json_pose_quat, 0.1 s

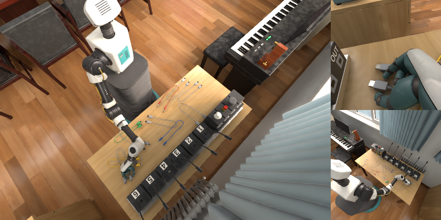R 520 -574 13, 59 -39 -71, -55 -83 0, 17, tips 16 24 124, 15 69 125, 6 43 74, -10 40 66, -22 40 59. Base. Camera 687 -386 1199, -21 28 -94, 80 59 0
{"arm": {"position": [0.520, -0.574, 0.013], "rotation": [0.111, 0.885, -0.268, 0.365], "gripper": 0.017, "thumb": [0.016, 0.024, 0.124], "index": [0.015, 0.069, 0.125], "middle": [0.006, 0.043, 0.074], "ring": [-0.010, 0.040, 0.066], "little": [-0.022, 0.040, 0.059]}, "base": [0.000, 0.000, 0.000]}

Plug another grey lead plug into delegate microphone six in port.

{"arm": {"position": [0.520, -0.574, 0.012], "rotation": [0.112, 0.884, -0.269, 0.364], "thumb": [0.015, 0.024, 0.124], "index": [0.016, 0.070, 0.125], "middle": [0.006, 0.043, 0.075], "ring": [-0.010, 0.041, 0.066], "little": [-0.021, 0.040, 0.058]}}
